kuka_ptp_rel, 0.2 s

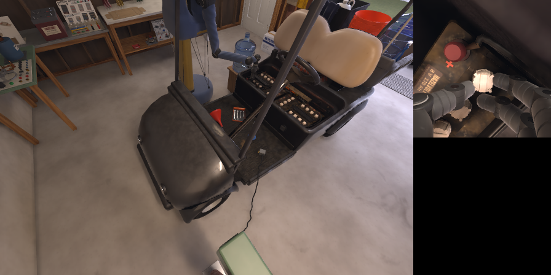R joints 11 -2 65 98 -44 -106 -58, 461 -671 532, 0 0 -100, 80 60 0, 13, tips 0 -22 176, 15 23 178, -15 4 171. Torso joints 671. Base. Camera -933 -1978 1822, 29 51 -81, 87 -50 0

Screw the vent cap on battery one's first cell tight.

PTP_REL {A1 -1.14, A2 0.25, A3 -1.47, A4 0.42, A5 5.08, A6 0.49, A7 9.23}
GRIP(0.0)
SET_thumb({thumb_x 0.0, thumb_y -2.7, thumb_z 2.3})
SET_index({index_x 0.0, index_y 1.2, index_z 1.1})
SET_middle({middle_x 0.0, middle_y 1.4, middle_z 1.0})
